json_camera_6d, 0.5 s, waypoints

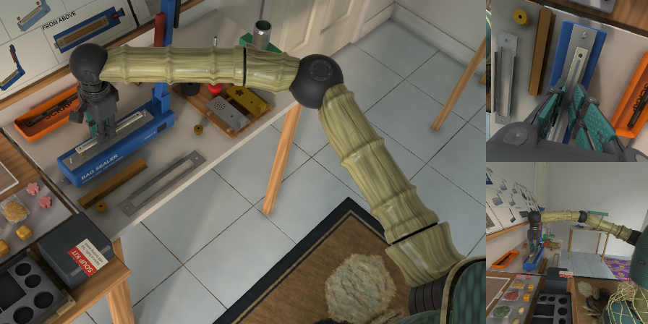R -345 -75 1335, -10 58 81, -68 -63 37, 15. Base. Camera 1172, 10 -58 -81
{"arm": {"position": [-0.345, -0.075, 1.335], "rotation": [-0.726, 0.517, -0.454, -0.681, -0.632, 0.371], "gripper": 0.015}, "base": [0.000, 0.000, 0.000]}

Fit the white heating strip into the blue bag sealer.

{"arm": {"position": [-0.347, -0.071, 1.340], "rotation": [-0.700, 0.540, -0.467, -0.708, -0.612, 0.353], "gripper": 0.010}, "base": [0.000, 0.000, 0.000]}
